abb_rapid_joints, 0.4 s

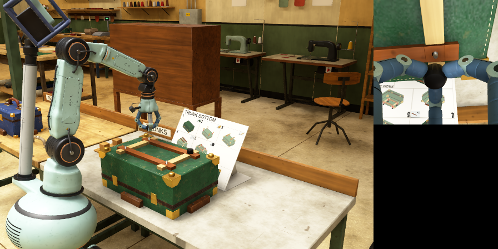R joints 9 -5 112 2 62 -66, 357 -55 233, 0 1 -100, 56 83 0, 22, tips 0 -20 132, 15 9 132, -17 9 132. Torso joints 160. Base. Camera -726 -1255 774, 71 63 -31, 66 -75 -1
MoveAbsJ [9.4,-5.2,112.3,2.4,61.9,-66.0], vmax, fine, tool0;
g_MoveTo 21.5;
Set_thumb [0.0,-19.5,131.8];
Set_index [15.3,8.8,131.9];
Set_middle [-16.9,9.1,131.7];
Set_torso [159.8];
Set_base [0.0,0.0,0.0];

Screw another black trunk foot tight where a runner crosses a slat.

MoveAbsJ [9.1,-4.2,113.6,2.3,59.7,-65.7], vmax, fine, tool0;
g_MoveTo 7.1;
Set_thumb [0.0,-8.8,125.0];
Set_index [-1.2,-0.5,120.0];
Set_middle [0.1,1.0,119.7];
Set_base [-0.2,0.1,0.0];
